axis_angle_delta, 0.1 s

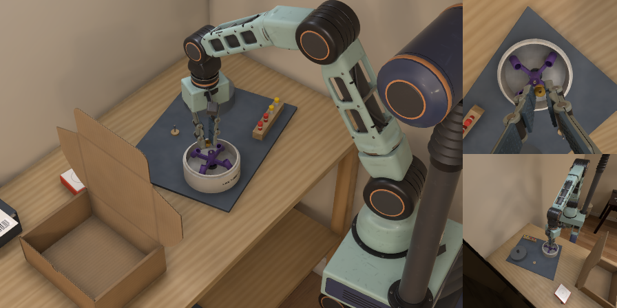R 513 -37 130, 1 0 -100, 51 86 1, 17. Base. Camera -252 1063 1418, 38 -60 -71, -85 -53 -1

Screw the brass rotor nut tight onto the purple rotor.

position: -0.9 -0.4 -1.1; rotation: 0.00 0.33 0.94 2.1; gripper: 1.1
